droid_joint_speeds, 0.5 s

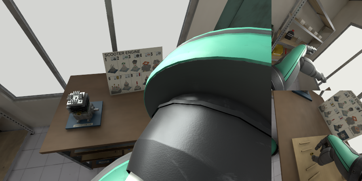R joints -58 0 56 112 80 -55 -65, 53 -497 49, 1 -1 -100, 100 -4 1, 11, tips 15 28 124, 15 65 125, 6 43 74, -10 40 66, -21 39 59. L joints -1 24 51 130 78 -65 54, 402 387 520, 63 -77 -9, -78 -61 -14, 96, tips 15 12 123, 21 -106 124, 4 -106 125, -13 -107 122, -28 -104 102. Torso joints 446. Base. Head -54 48. Camera 47 -64 644, 39 -55 -74, -81 -58 0

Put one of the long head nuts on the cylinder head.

[0.04, 0.00, -0.03, -0.07, 0.00, 0.04, -0.07, 0.88, 0.000, 0.000, 0.000, 0.000, 0.000, 0.000, 0.000, 0.000, 0.000, 0.000, 0.000, 0.000, 0.000, 0.000, 0.000, 0.00, 0.00, 0.00, 0.00, 0.00, 0.00, 0.00, 0.00, 0.000, 0.000, 0.000, 0.000, 0.000, 0.000, 0.000, 0.000, 0.000, 0.000, 0.000, 0.000, 0.000, 0.000, 0.000, 0.000, 0.000, 0.000, 0.000, 0.00, 0.00]
